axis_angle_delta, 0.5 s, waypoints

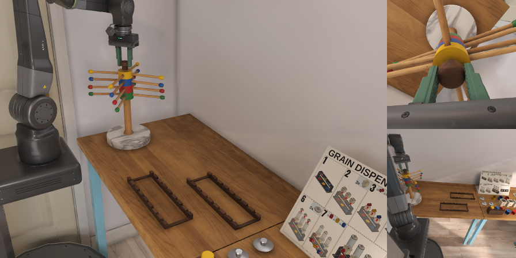R 445 107 348, -1 -1 -100, -65 76 0, 34. Camera -113 -1327 800, 48 76 -44, 85 -52 2

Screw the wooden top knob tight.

position: 0.0 0.0 0.0; rotation: 0.33 -0.87 0.37 0.2; gripper: 4.6
